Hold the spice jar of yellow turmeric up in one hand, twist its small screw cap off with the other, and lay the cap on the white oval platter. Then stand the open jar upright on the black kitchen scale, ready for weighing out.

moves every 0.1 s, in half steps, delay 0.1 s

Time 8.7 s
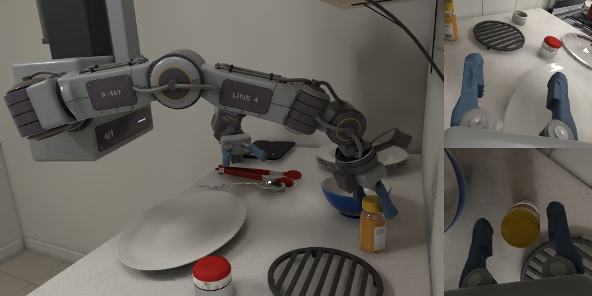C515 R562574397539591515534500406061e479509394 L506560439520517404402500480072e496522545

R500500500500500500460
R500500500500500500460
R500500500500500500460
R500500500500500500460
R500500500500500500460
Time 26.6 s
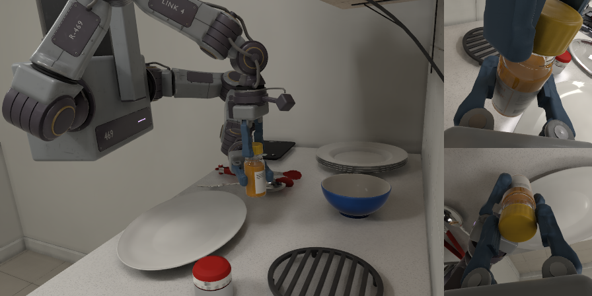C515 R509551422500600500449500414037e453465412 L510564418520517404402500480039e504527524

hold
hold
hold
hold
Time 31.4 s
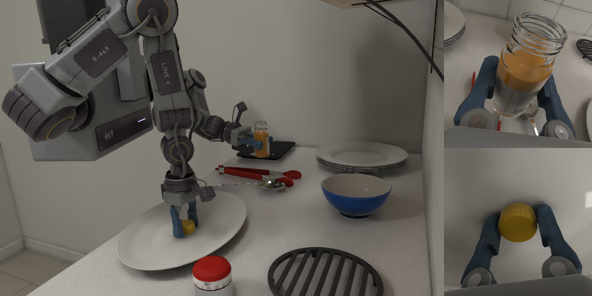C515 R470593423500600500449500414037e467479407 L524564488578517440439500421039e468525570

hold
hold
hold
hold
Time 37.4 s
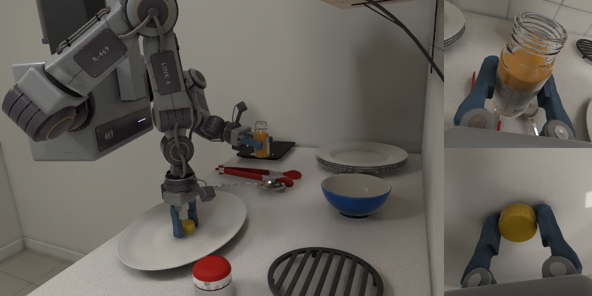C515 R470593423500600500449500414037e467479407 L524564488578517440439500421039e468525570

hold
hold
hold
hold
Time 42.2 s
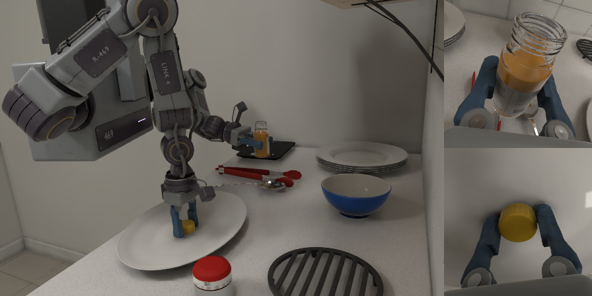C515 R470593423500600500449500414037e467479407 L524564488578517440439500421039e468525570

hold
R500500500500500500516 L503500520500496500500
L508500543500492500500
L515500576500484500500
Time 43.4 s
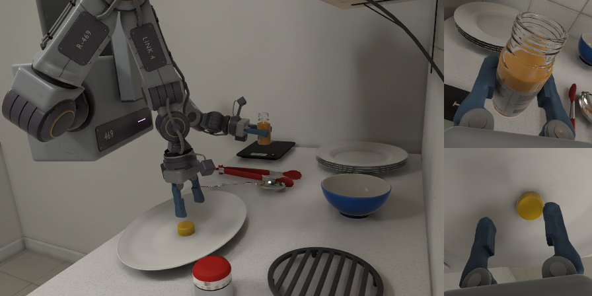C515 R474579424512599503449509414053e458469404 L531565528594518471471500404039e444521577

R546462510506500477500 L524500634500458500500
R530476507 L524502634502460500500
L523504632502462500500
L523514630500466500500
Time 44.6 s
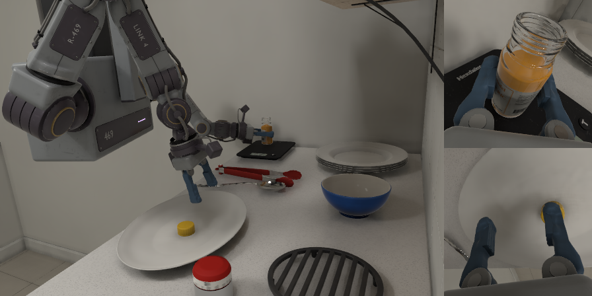C515 R482573426525597506451518415053e452464402 L539577573598517510511500401039e448523576

hold
L500500500
hold
hold
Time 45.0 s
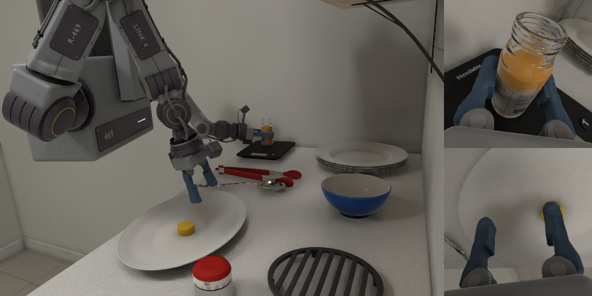C515 R482573426525597506451518415053e452464402 L539578573598517510511500401039e449524576

hold
hold
hold
hold
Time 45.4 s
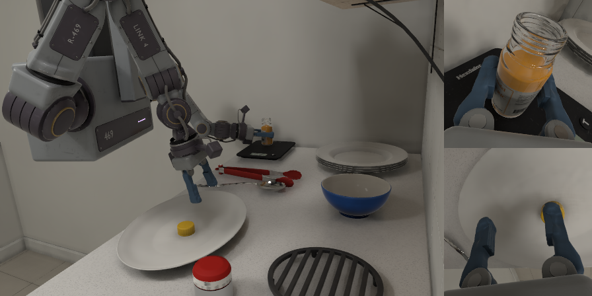C515 R482573426525597506451518415053e452464402 L538578573598517510511500401039e449524576

hold
hold
hold
hold
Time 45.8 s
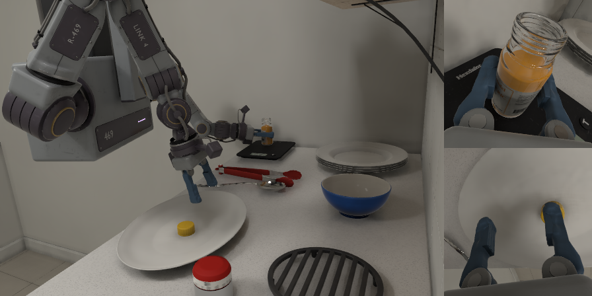C515 R482573426525597506451518415053e452464402 L538578573598517510511500401039e449524576

hold
hold
hold
hold
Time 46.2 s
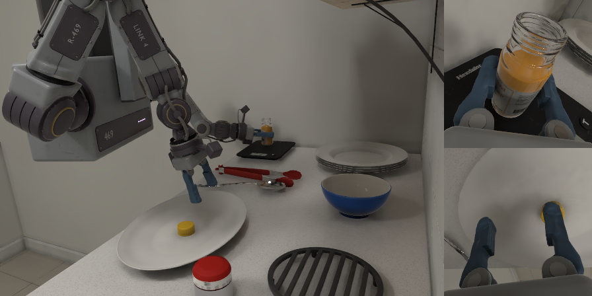C515 R482573426525597506451518415053e452464402 L538578573598517510511500401039e449524576

hold
hold
hold
hold
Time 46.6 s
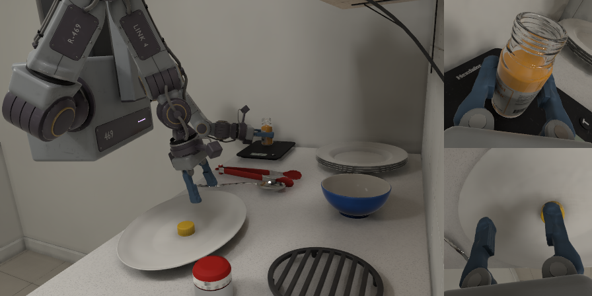C515 R482573426525597506451518415053e452464402 L538578573598517510511500401039e449524576

hold
hold
hold
hold
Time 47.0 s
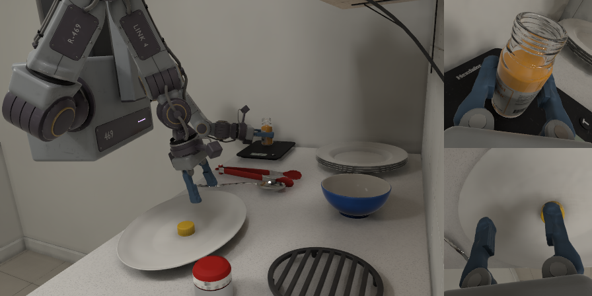C515 R482573426525597506451518415053e452464402 L538578573598517510511500401039e449524576

hold
L500500500
L500504500
L500508500
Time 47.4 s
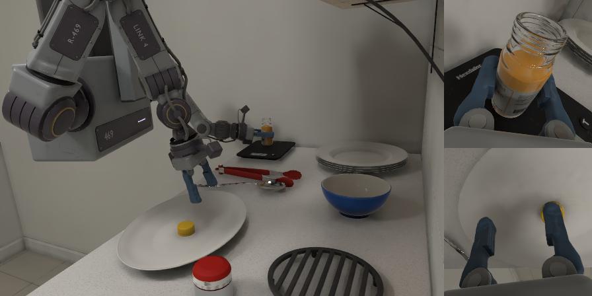C515 R482573426525597506451518415053e452464402 L538578573598517510511500401039e449524576

L500510500
L500510500
L500510500
L500508500
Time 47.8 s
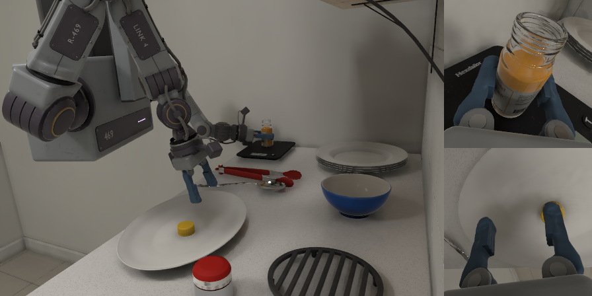C515 R482573426525597506451518415053e452464402 L538579573598517510511500401039e451524576

hold
L500504500
hold
hold
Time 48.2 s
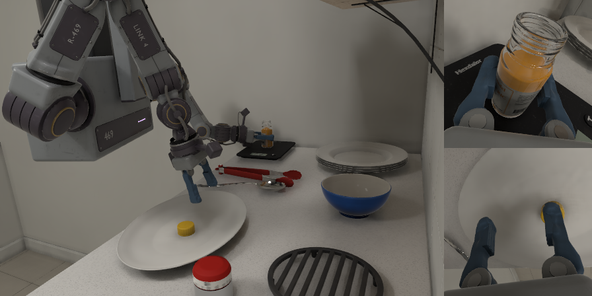C515 R482573426525597506451518415053e452464402 L538581573598517510511500401039e452524576

L500502500
hold
L500504500
hold
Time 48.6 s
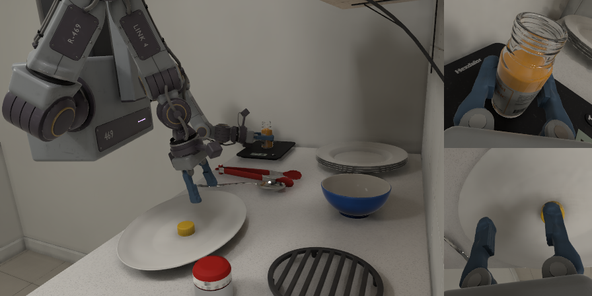C515 R482573426525597506451518415053e452464402 L538581573598517510511500401039e453524575

L500504502
L500500500
hold
hold
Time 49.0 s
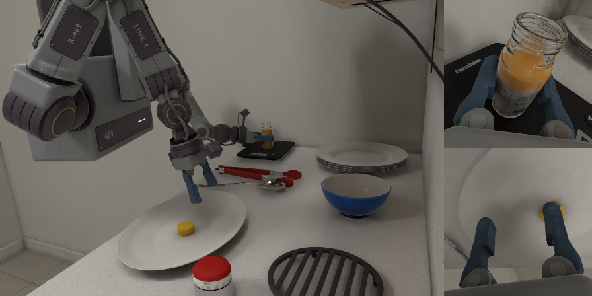C515 R482573426525597506451518415053e452464402 L538581573598517510511500401039e453524575

hold
hold
hold
hold
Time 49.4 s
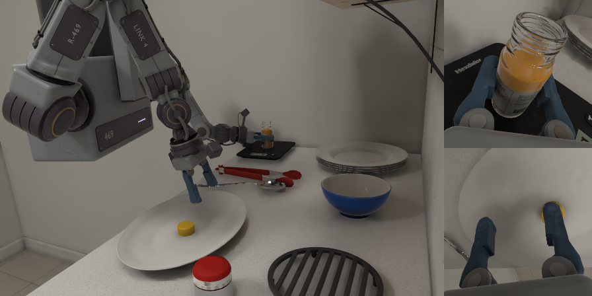C515 R482573426525597506451518415053e452464402 L538581573598517510511500401039e453524575

hold
hold
hold
hold
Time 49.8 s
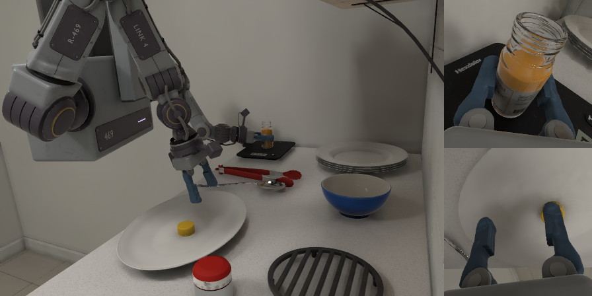C515 R482573426525597506451518415053e452464402 L538581573598517510511500401039e453524575

hold
hold
hold
hold
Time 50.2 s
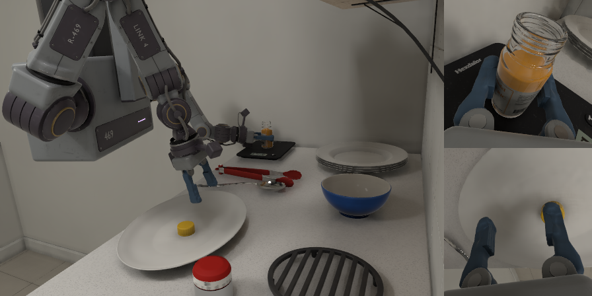C515 R482573426525597506451518415053e452464402 L538581573598517510511500401039e453524575

hold
hold
hold
hold
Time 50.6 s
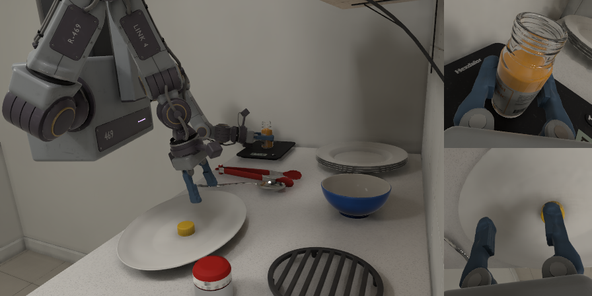C515 R482573426525597506451518415053e452464402 L538581573598517510511500401039e453524575

hold
hold
hold
hold
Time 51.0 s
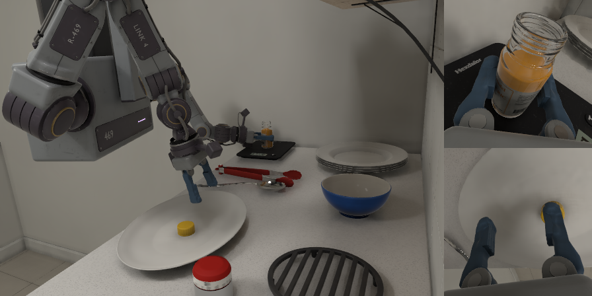C515 R482573426525597506451518415053e452464402 L538581573598517510511500401039e453524575

hold
hold
hold
hold
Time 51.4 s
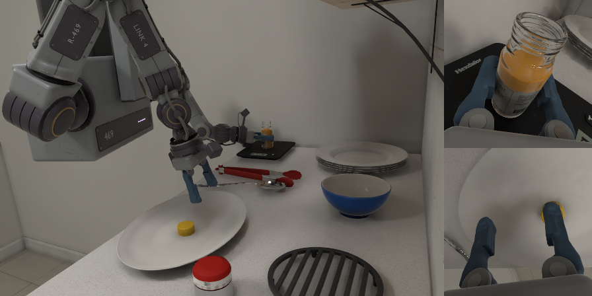C515 R482573426525597506451518415053e452464402 L538581573598517510511500401039e453524575

hold
hold
hold
hold
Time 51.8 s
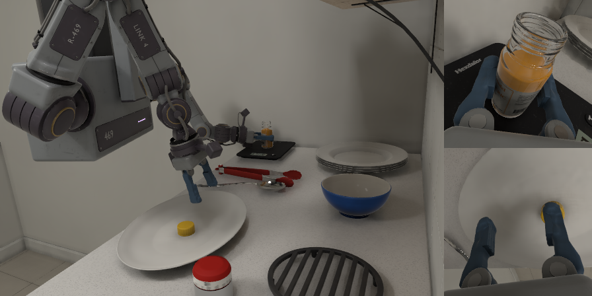C515 R482573426525597506451518415053e452464402 L538581573598517510511500401039e453524575

hold
hold
hold
hold
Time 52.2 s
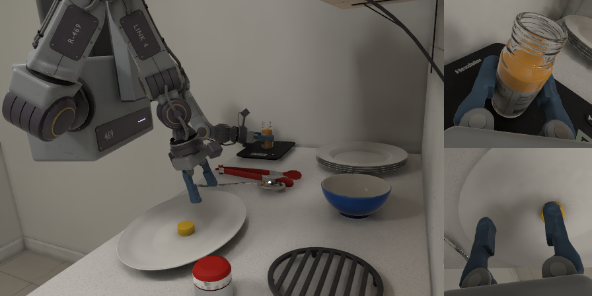C515 R482573426525597506451518415053e452464402 L538581573598517510511500401039e453524575

hold
hold
hold
hold
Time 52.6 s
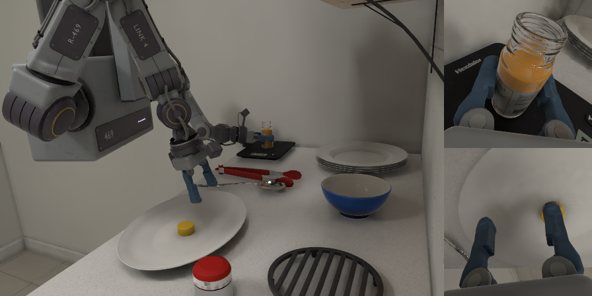C515 R482573426525597506451518415053e452464402 L538581573598517510511500401039e453524575

hold
hold
hold
hold
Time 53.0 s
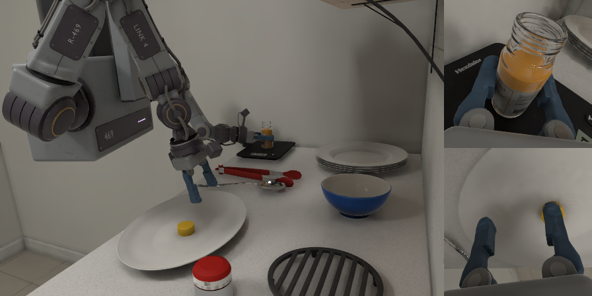C515 R482573426525597506451518415053e452464402 L538581573598517510511500401039e453524575

hold
hold
hold
hold
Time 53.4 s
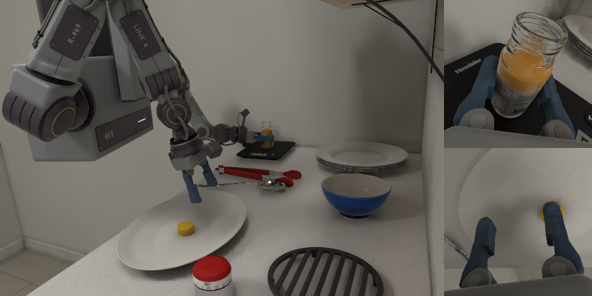C515 R482573426525597506451518415053e452464402 L538581573598517510511500401039e453524575

hold
hold
hold
hold
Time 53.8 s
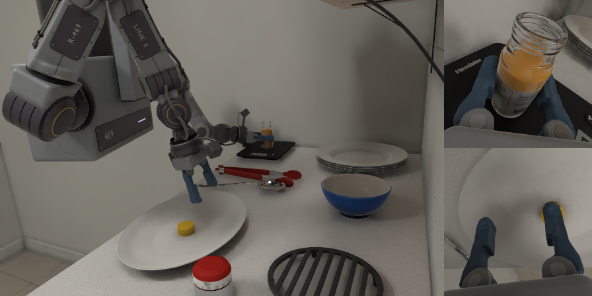C515 R482573426525597506451518415053e452464402 L538581573598517510511500401039e453524575

hold
hold
hold
hold
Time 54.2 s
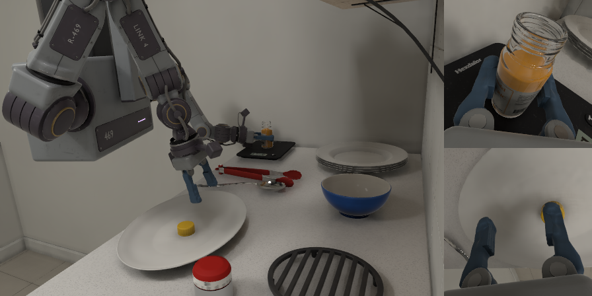C515 R482573426525597506451518415053e452464402 L538581573598517510511500401039e453524575

hold
hold
hold
hold
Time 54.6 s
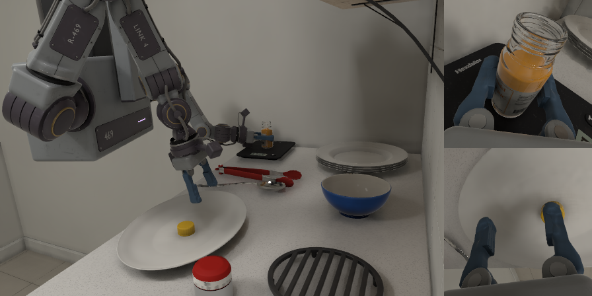C515 R482573426525597506451518415053e452464402 L538581573598517510511500401039e453524575

hold
hold
hold
hold
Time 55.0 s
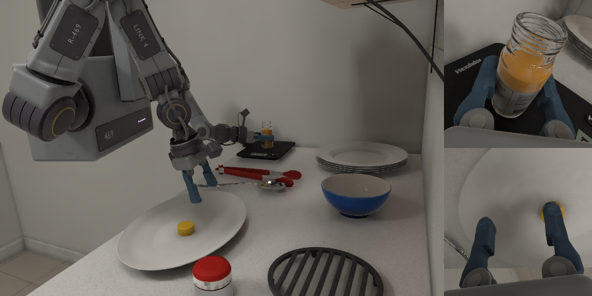C515 R482573426525597506451518415053e452464402 L538581573598517510511500401039e453524575

hold
hold
hold
hold
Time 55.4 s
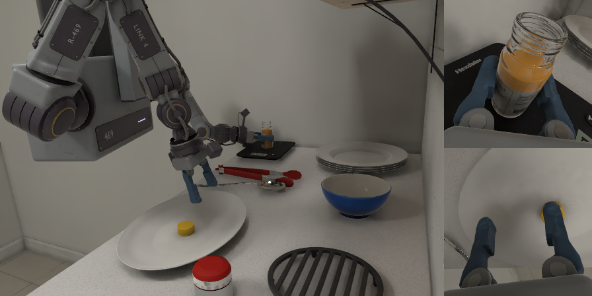C515 R482573426525597506451518415053e452464402 L538581573598517510511500401039e453524575

hold
hold
hold
hold
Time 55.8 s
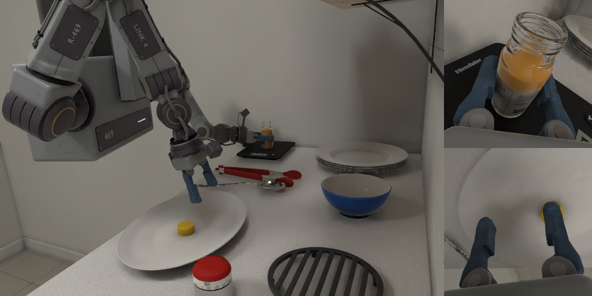C515 R482573426525597506451518415053e452464402 L538581573598517510511500401039e453524575

hold
hold
L500500500500500500533
hold
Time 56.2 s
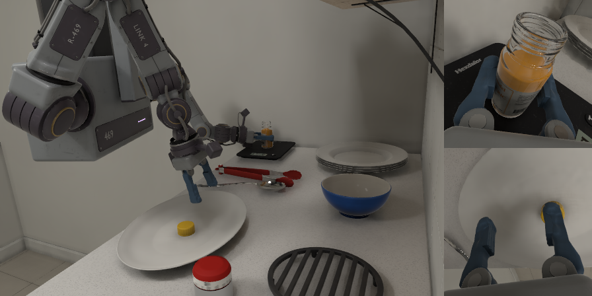C515 R482573426525597506451518415053e452464402 L538581573598517510511500401039e453524575

hold
hold
hold
hold
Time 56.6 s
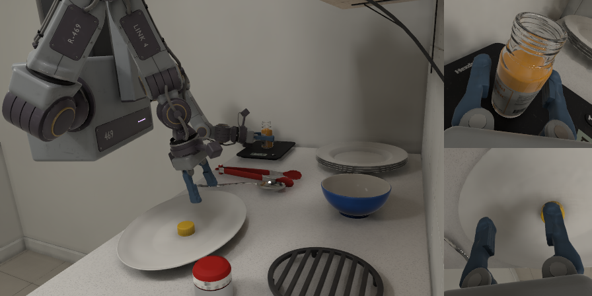C515 R482573426525597506451518415053e452464402 L538581573598517510511500401062e453524575

hold
hold
L496500501
L482496499
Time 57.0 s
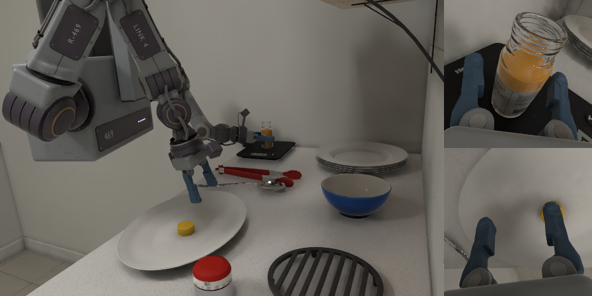C515 R482573426525597506451518415053e452464402 L538581573598517510511500401072e453524575

L461490497
L436476493
L426460493
L432438492
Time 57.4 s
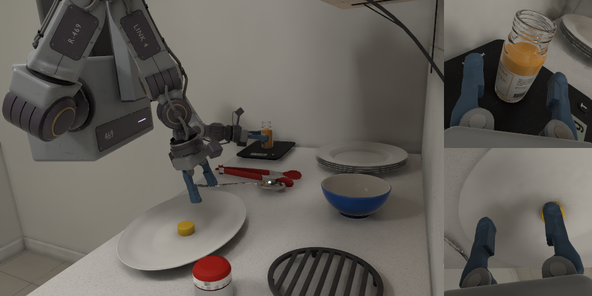C515 R482573426525597506451518415053e452464402 L531579572598518511511500401072e446523576

L446426493
L463432496
L477448498
L487470498
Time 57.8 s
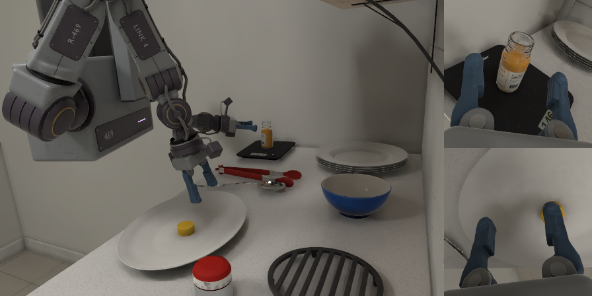C515 R482573426525597506451518415053e452464402 L522568571598518511511500401072e429518576

hold
hold
hold
hold
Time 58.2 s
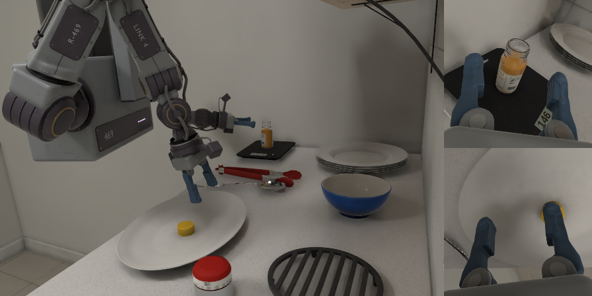C515 R482573426525597506451518415053e452464402 L521565571598517511511500401072e425516575

hold
hold
hold
hold
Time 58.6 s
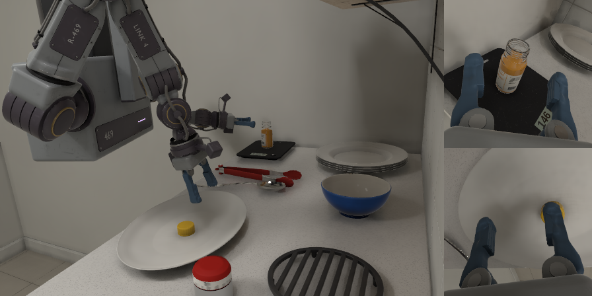C515 R482573426525597506451518415053e452464402 L521565571598517510511500401072e425516575

hold
hold
hold
hold
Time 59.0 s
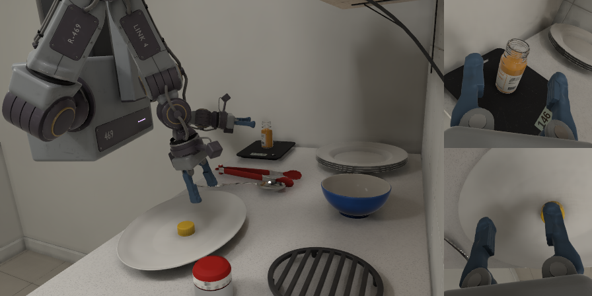C515 R482573426525597506451518415053e452464402 L521565571598517510511500401072e425516575

hold
hold
hold
hold
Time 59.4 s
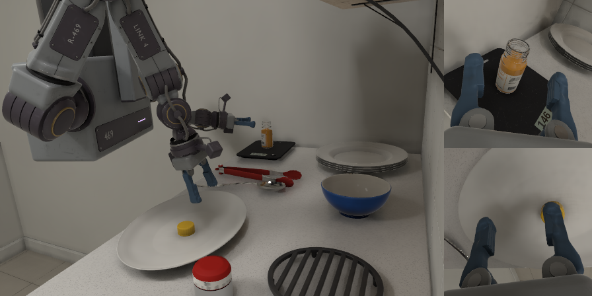C515 R482573426525597506451518415053e452464402 L521565571598517510511500401072e425516575

hold
hold
hold
hold
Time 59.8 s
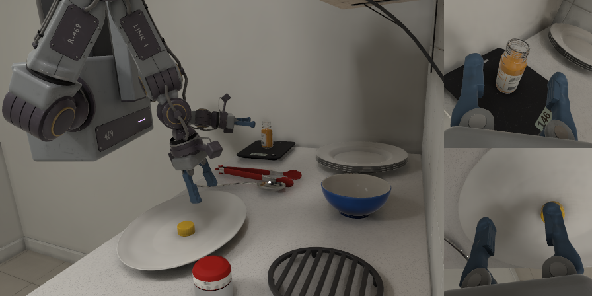C515 R482573426525597506451518415053e452464402 L521565571598517510511500401072e425516575

hold
hold
hold
hold
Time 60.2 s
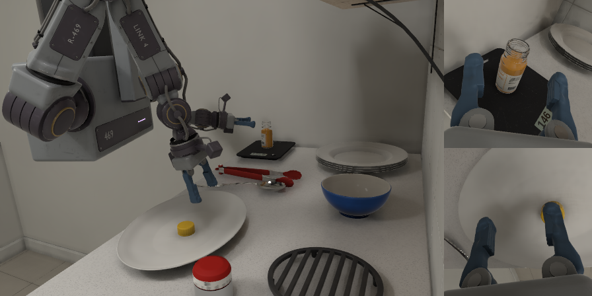C515 R482573426525597506451518415053e452464402 L521565571598517510511500401072e425516575

hold
hold
hold
hold
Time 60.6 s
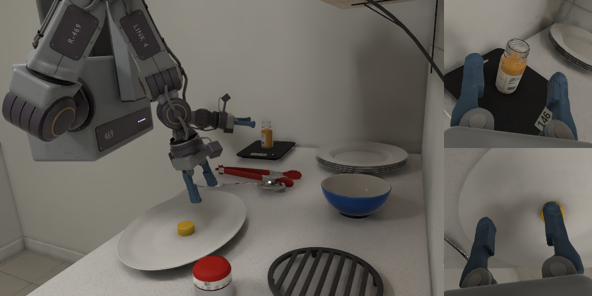C515 R482573426525597506451518415053e452464402 L521565571598517510511500401072e425516575

hold
hold
hold
hold
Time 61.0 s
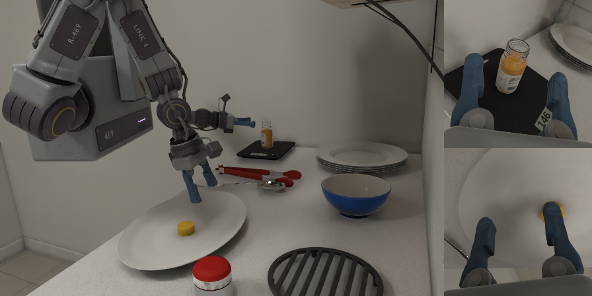C515 R482573426525597506451518415053e452464402 L521565571598517510511500401072e425516575

hold
hold
hold
hold
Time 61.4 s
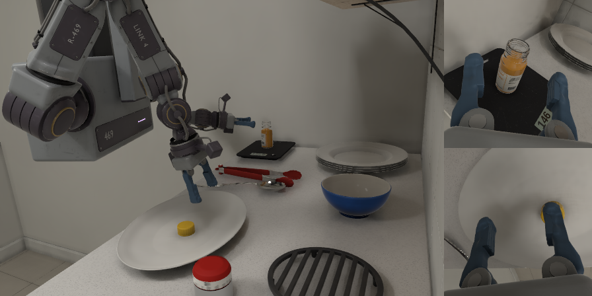C515 R482573426525597506451518415053e452464402 L521565571598517510511500401072e425516575

hold
hold
hold
hold
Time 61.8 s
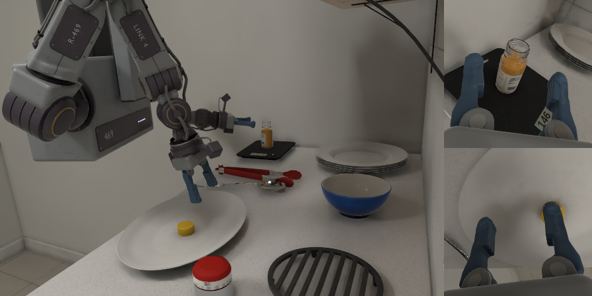C515 R482573426525597506451518415053e452464402 L521565571598517510511500401072e425516575

hold
hold
hold
hold
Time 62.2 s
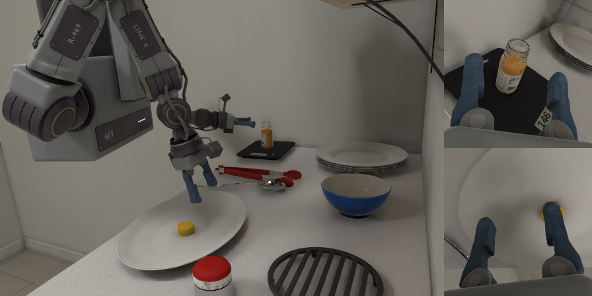C515 R482573426525597506451518415053e452464402 L521565571598517510511500401072e425516575

hold
